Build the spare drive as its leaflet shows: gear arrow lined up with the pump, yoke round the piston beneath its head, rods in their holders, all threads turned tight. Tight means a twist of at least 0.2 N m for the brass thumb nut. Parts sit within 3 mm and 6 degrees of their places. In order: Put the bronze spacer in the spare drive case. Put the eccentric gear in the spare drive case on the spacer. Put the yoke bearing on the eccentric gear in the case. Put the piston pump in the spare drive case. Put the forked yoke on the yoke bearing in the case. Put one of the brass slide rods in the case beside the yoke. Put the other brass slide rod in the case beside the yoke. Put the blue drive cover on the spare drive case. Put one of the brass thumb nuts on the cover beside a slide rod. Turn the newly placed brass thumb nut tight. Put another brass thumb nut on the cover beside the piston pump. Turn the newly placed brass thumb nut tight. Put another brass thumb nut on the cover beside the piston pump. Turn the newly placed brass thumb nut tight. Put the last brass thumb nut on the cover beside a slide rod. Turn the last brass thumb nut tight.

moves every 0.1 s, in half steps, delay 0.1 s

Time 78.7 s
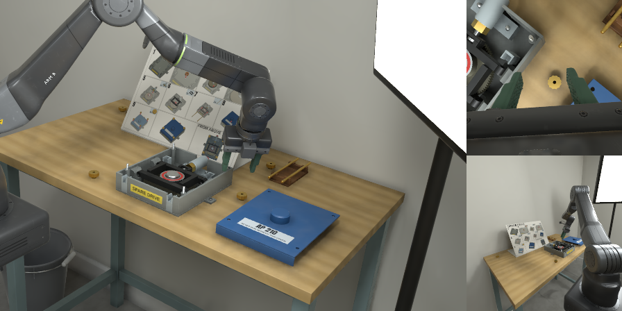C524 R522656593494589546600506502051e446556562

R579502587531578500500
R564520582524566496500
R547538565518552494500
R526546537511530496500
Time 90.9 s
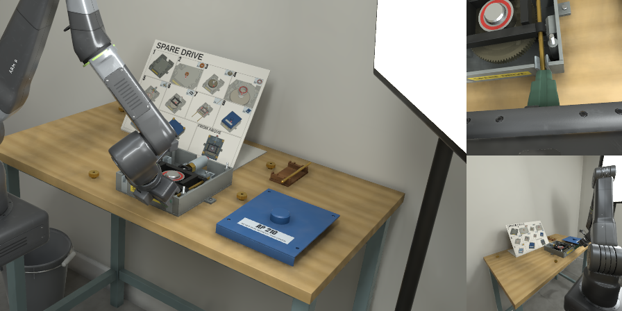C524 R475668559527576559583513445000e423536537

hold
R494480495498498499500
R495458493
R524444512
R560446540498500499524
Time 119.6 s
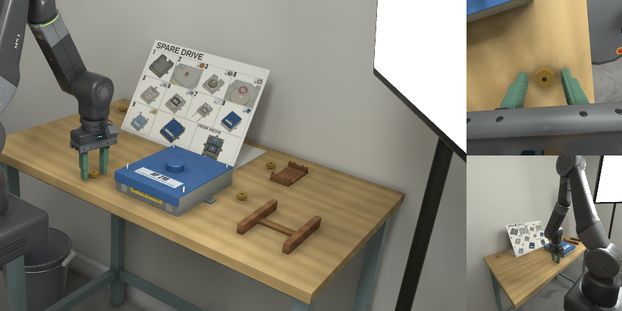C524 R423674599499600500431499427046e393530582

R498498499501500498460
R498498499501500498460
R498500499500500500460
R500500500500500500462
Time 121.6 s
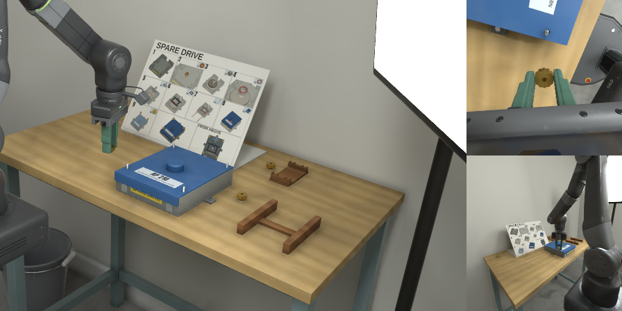C524 R438653593499600501492501400025e386524563

R553504477500426497500
R538512482501446498500
R522518490500466500500
R508512496498484499500
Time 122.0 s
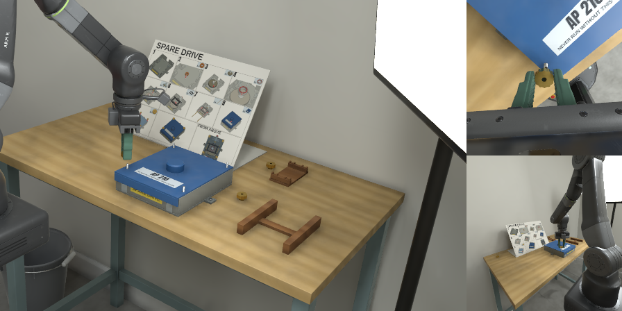C524 R446655589499600500534501406025e392525565

hold
hold
R498500499
hold
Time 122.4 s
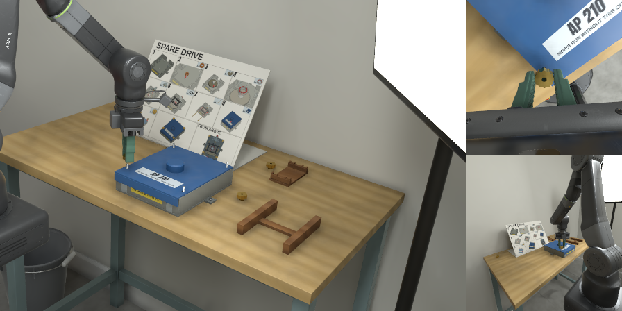C524 R447656589500600500536500407025e393526566

R497504500502500501500
R496506499
R497508497
R498508499
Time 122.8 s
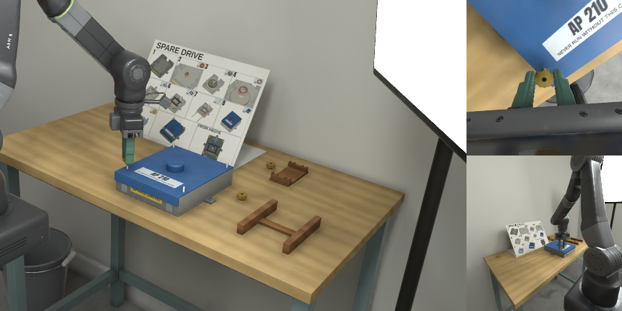C524 R446657589499600501536501407025e394526566

R499510502
R499510502
R498508499
R498508499
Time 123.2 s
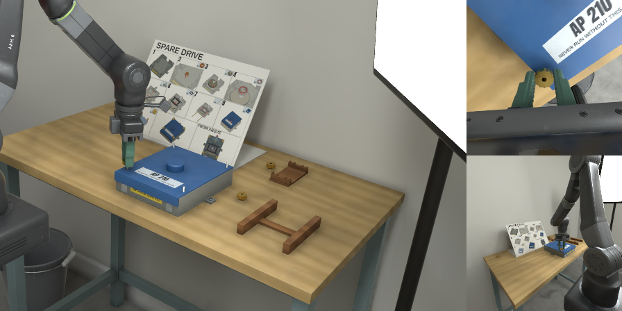C524 R447659589499600501536501407025e395527568

hold
hold
R498502499500546500500
R498502499500594500500
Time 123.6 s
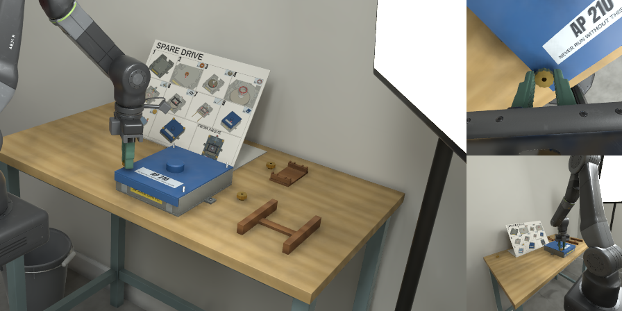C524 R446660589499600501523501403025e396527568

R498502499499610502500
R498502499499610502500
R498502499499612502500
R498502499499612502500
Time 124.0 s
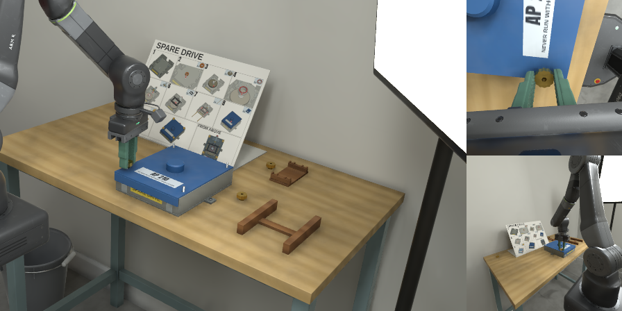C524 R446660589499600501443501418025e396527568

R498502499499612502500
R498502499499612502500
R498502499497610503500
R498502499497610503500
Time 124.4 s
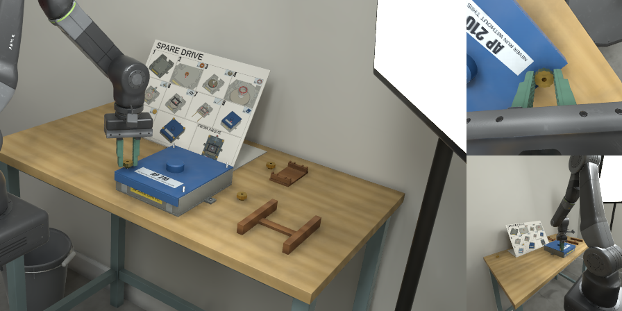C524 R447660589500600501401500487026e396527568

R498502499499612502500
R498502499499612502500
R498502499499612502500
R498502499499610502500
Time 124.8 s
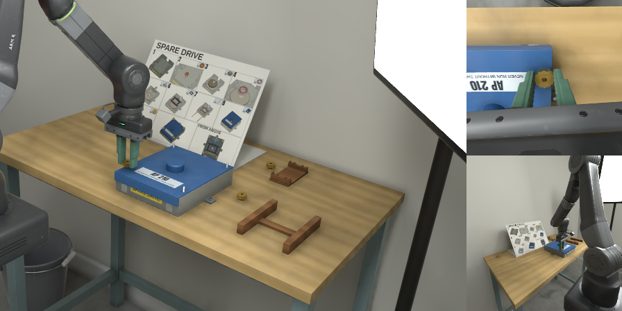C524 R447660589500600501424500565025e396527568

R498502499500610503500
R498502499500612503500
R498502499499612502500
R498502499499612502500
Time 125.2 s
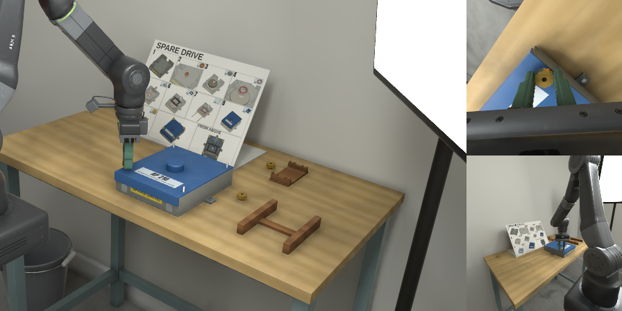C524 R447660589500600500498500600025e396527568

R498502499499612502500
R498502499499612502500
R498502499499610502500
R498502499499610502500
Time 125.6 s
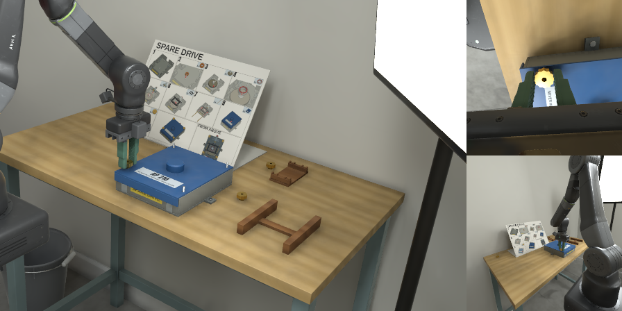C524 R447660589499600501573500569025e396527568

R498502499499612502500
R498502499499612502500
R498502499499612502500
R498502499499604502500
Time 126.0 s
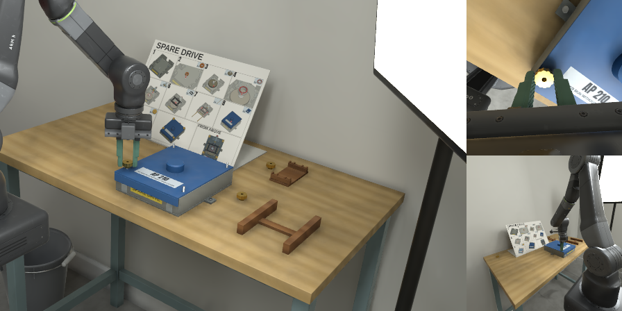C524 R447660589500600501600501492025e396527568

R498502499499564502500
R498502499499524502500
hold
hold
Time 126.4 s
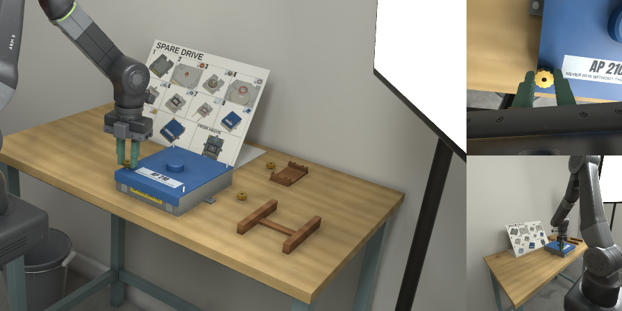C524 R447660589500600501593501464025e396527568

R500500500500500500500
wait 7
R500500500500500500510
R500500500500500500509
hold
hold
hold
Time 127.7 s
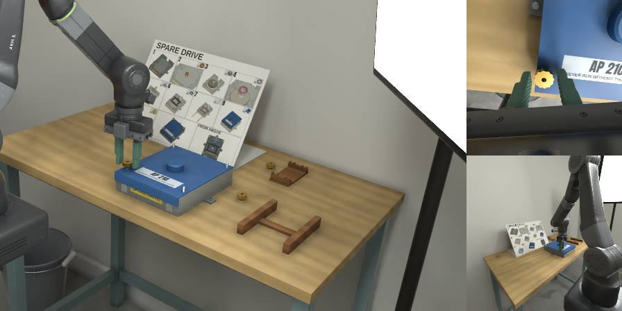C524 R447660589500600501593501464035e396527568

R497500497500470500500
R497500497500426500500
R498500499500398500500
R498500499500390500500
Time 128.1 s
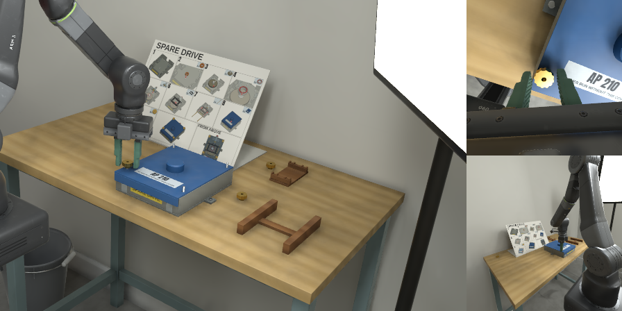C524 R447660589499600500600501510034e396527568

R497500500500390500500
R497500500501390498500
R500500500503390500500
R498498499502390501500
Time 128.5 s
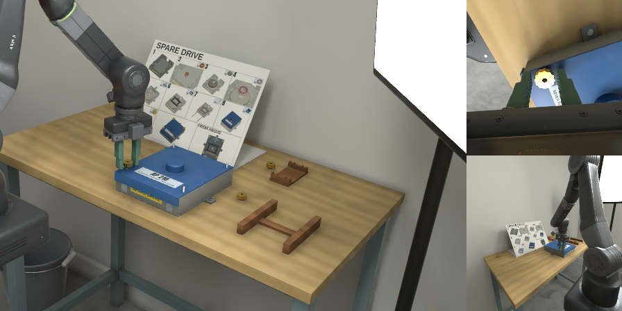C524 R446660589499600501559500581034e396527568

R498498499500390500500
R498500499501390498500
R500500500501390498500
R500500500501392498500
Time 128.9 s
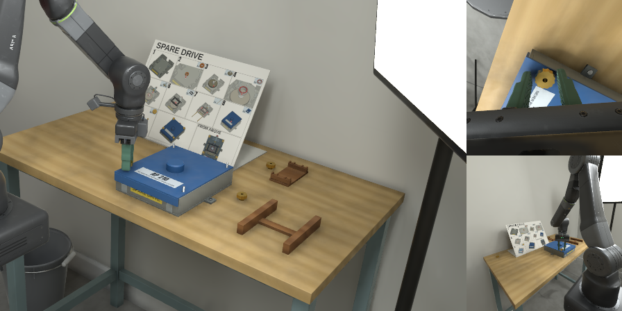C524 R447660589499600501480499598034e396527568

R497500500501390498500
R497498500500390500500
R498498499500390500500
R500500500501390498500
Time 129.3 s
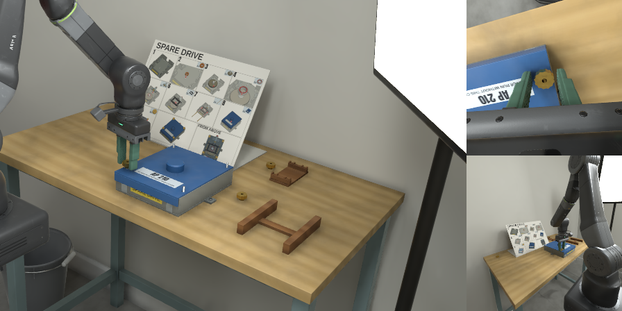C524 R446660589499600501414499550034e396527568

R498500499501390498500
R498498499501390498500
R498498499501390498500
R500500500501390498500
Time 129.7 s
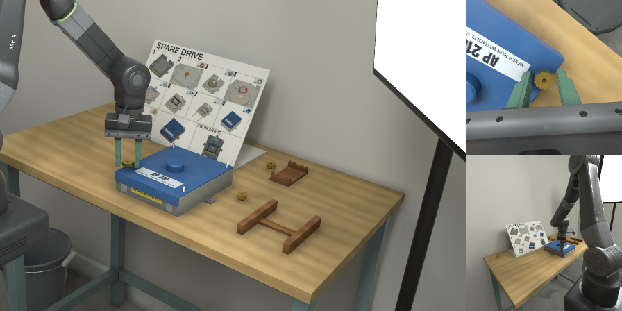C524 R446660589499600501405499470034e396527568

R499500502501390498500
R497500500501392498500
R498498499501392498500
R498498499501390498500
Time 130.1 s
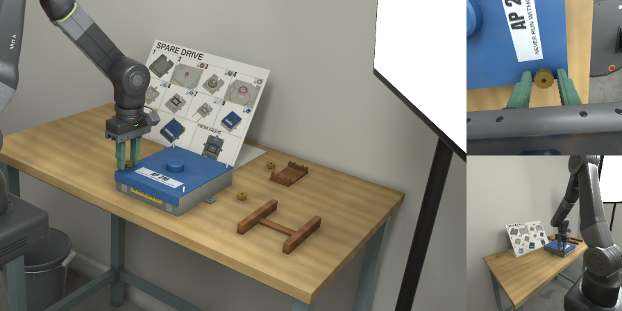C524 R446660589499600501458500409034e396527568

R498500499501390498500
R498500499500390500500
R500500500500418500500
R499498502501464498500
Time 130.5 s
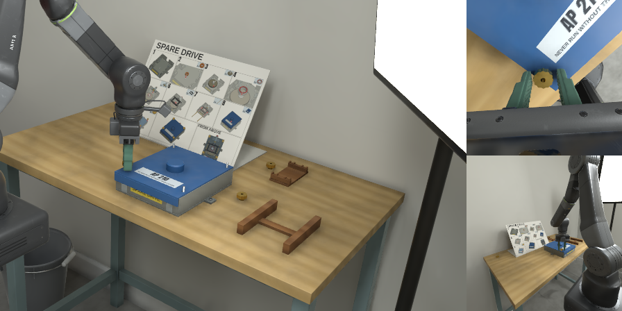C524 R447660589499600500532501405034e396527568

hold
R498498499500500500466
hold
hold
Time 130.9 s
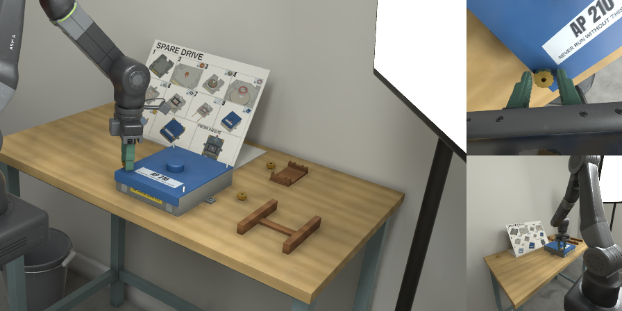C524 R447660589499600501535501407034e396527568

hold
R498500499
hold
hold
R498500499500530500500
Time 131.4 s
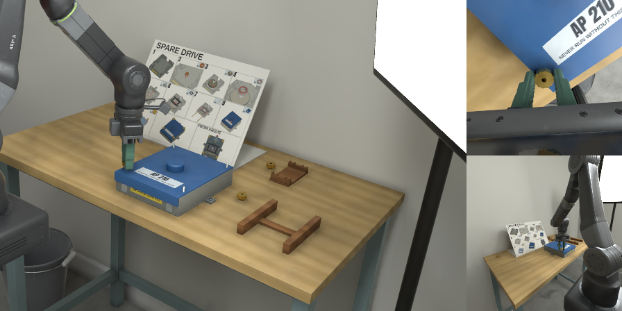C524 R446660589499600501535501406026e396527568

R498500499500574500500
R498500499497602500500
R498500499499608502500
R498500499499610502500
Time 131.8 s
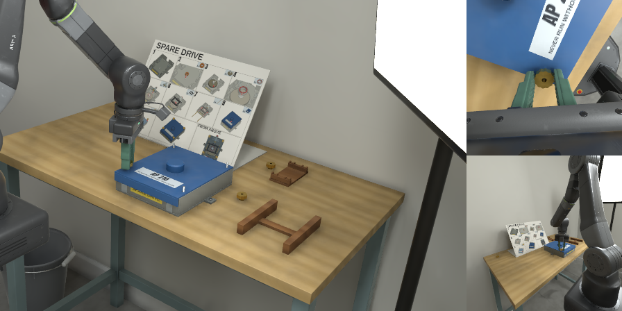C524 R446660589499600501469501405026e396527568

R498500499499610502500
R498500499499610502500
R498500499499610502500
R498500499499610502500
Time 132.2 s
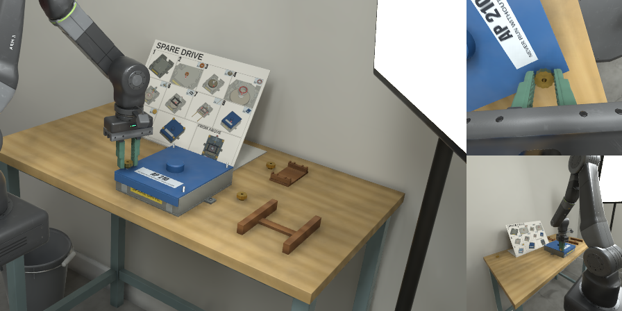C524 R447660589500600501408500460026e396527568

R498500499497610503500
R498500499497610503500
R498500499499610502500
R498500499500610503500
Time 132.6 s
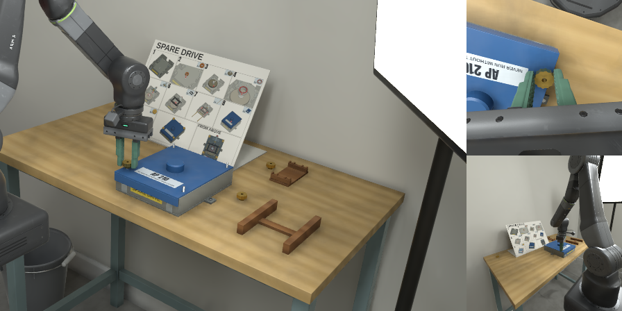C524 R447660589500600500409500541026e396527568

R498500499500610503500
R498500499499610502500
R498500499499610502500
R498500499499610502500
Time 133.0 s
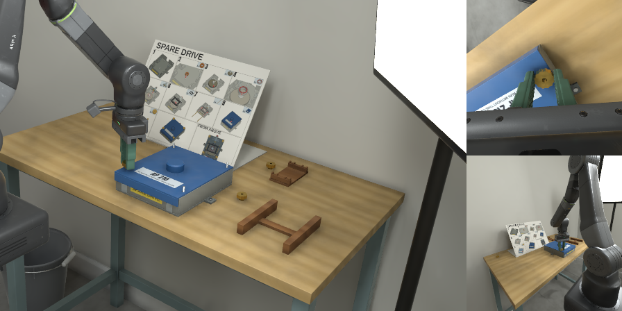C524 R446660589499600500469500595026e396527568

R498500499499610502500
R498500499500610500500
R498500499500610500500
R498500499499610502500
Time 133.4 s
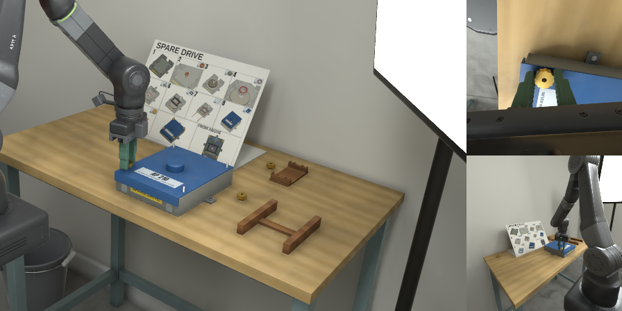C524 R446660589499600501550500586026e396527568

R498500499499610502500
R498500499499610502500
R498500499499610502500
R498500499499610502500
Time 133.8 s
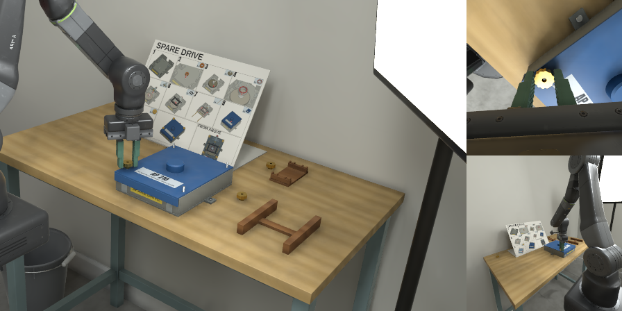C524 R447660589500600501598500520026e396527568

R498500499499610502500
R498500499499582502500
R498500499499536502500
hold
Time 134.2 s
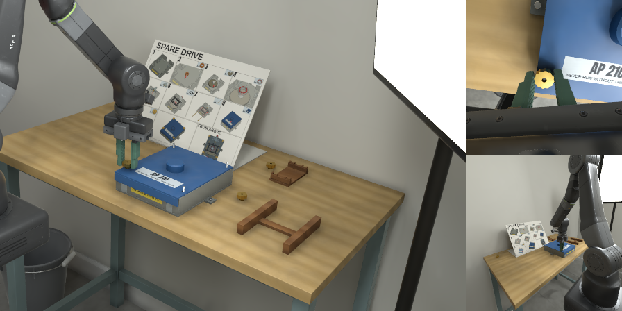C524 R447660589500600500593500464026e396527568

hold
R498500499502500501510
R498500499502500501508
R498500499499500502500
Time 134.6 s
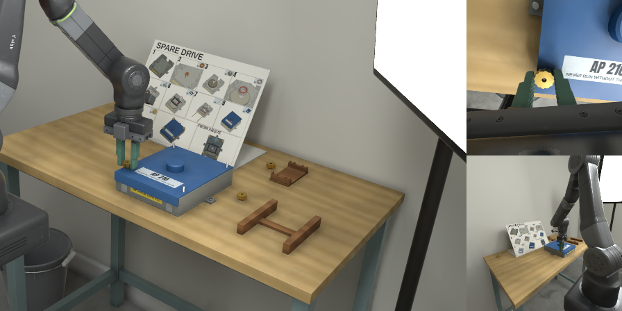C524 R447661589500600501593501463026e396527568

hold
hold
hold
R498500499500490500500
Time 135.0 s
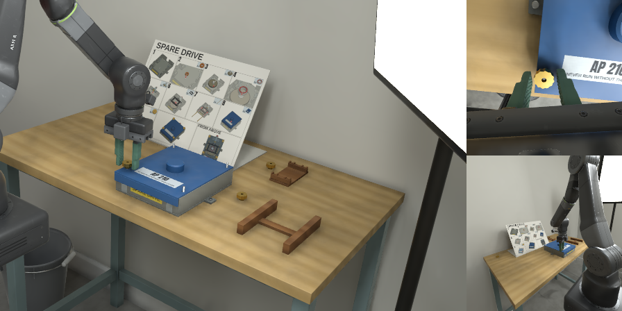C524 R446661589499600500593501463034e396527569

R498500499501452498500
R498498499501416498500
R498498499500400500500
R499500502500398500500
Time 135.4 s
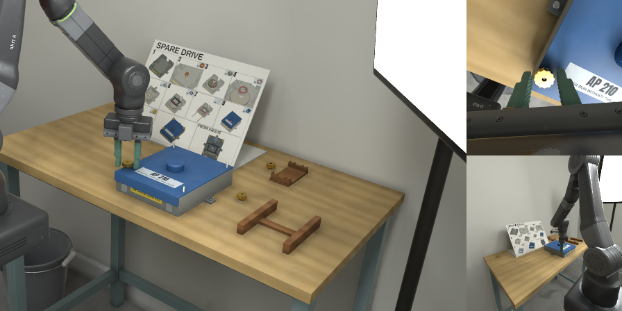C524 R446661588499600500599501516034e396527568

R499500502501398498500
R498498499503398500500
R498498499500398500500
R500498500500398500500
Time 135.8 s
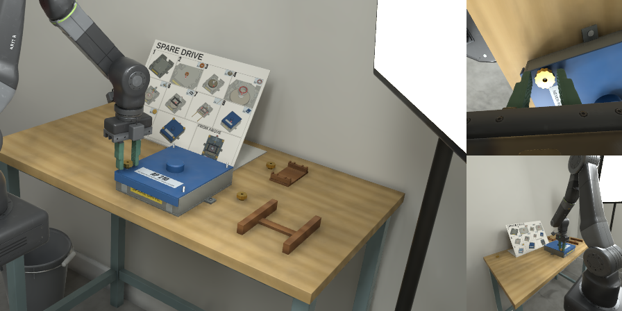C524 R446661589499600501559500581034e396527568

R497500500500398500500
R498500499501398498500
R498500499501398498500
R500498500500398500500
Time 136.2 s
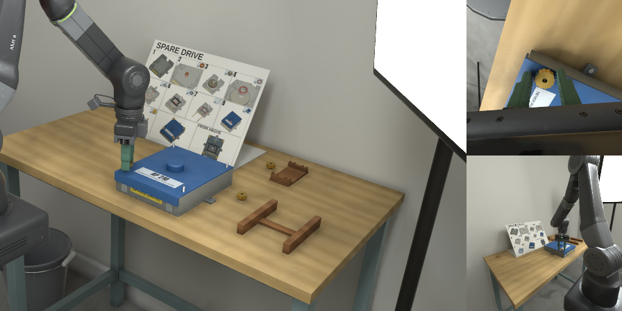C524 R446661589499600501485499599034e396527568

R500498500500398500500
R498498499501398498500
R498500499501398498500
R497500500500398500500
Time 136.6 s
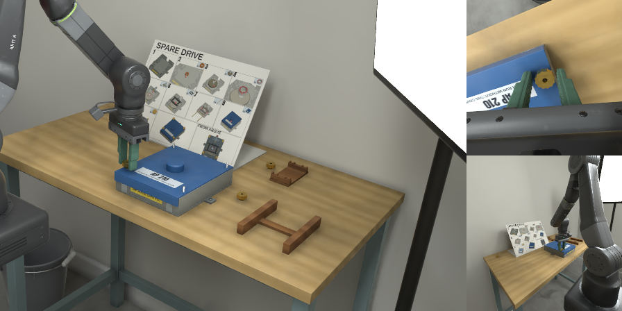C524 R446661589499600501420499560034e396527568

R499498502500398500500
R498498499501398498500
R498498499501398498500
R498500499500398500500
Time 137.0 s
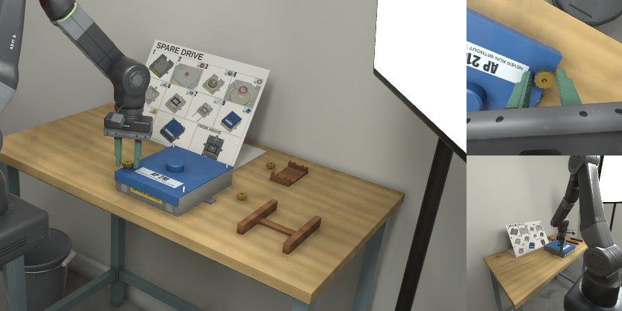C524 R446660589499600501401499487034e396527568

R500500500500398500500
R500500500501398498500
R498498499501398498500
R497498500501398498500
